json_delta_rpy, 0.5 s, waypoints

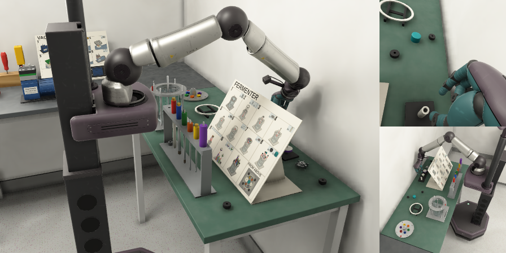R 645 93 115, -20 7 -98, 34 94 0, 17, tips 15 24 125, 16 69 126, 6 43 74, -10 40 66, -21 39 59. Base. Camera -54 -1091 711, 26 86 -43, 96 -29 0

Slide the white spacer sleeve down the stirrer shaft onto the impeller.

{"arm": {"position": {"x": -2.6, "y": 1.3, "z": -28.0}, "rotation": {"roll": 0.2, "pitch": -0.4, "yaw": -0.5}, "thumb": {"thumb_x": 0.1, "thumb_y": -0.3, "thumb_z": 0.1}, "index": {"index_x": -0.1, "index_y": 0.1, "index_z": 0.0}, "middle": {"middle_x": 0.0, "middle_y": 0.0, "middle_z": 0.1}, "little": {"little_x": -0.2, "little_y": 0.1, "little_z": -0.2}}, "base": {"forward": -0.1, "left": -0.1, "turn_left": 0.0}}
